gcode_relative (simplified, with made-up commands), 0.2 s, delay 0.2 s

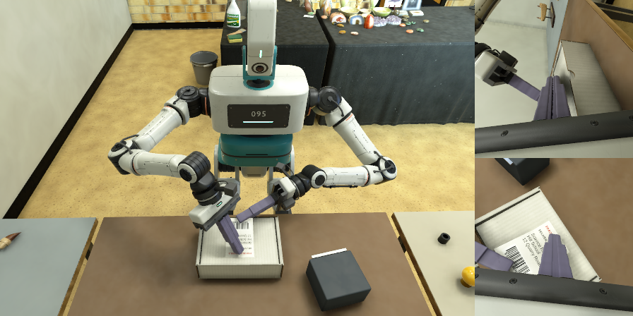R 551 -65 92, 32 39 -86, 77 -63 0, 0. L 459 -55 98, 50 -85 -15, -31 -1 -95, 0. Base. Camera 982 -48 827, -73 -2 -68, -2 100 -1

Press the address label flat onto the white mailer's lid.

T1 G91 G1 X0.0 Y0.0 Z0.0 A0.0 B0.0 C0.0 S0.4
T2 G91 G1 X0.0 Y0.1 Z0.4 A0.1 B-0.2 C0.1 S14.9
